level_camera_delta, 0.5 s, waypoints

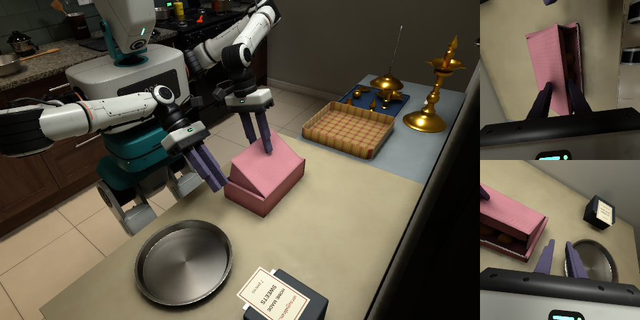R -78 498 561, 55 69 -48, -43 -25 -87, 26. L 38 491 702, 23 95 -19, -75 30 59, 38. Camera 613, -3 60 80, 100 5 0

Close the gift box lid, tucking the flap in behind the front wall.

R522477425466475515502 L488526510493500491528
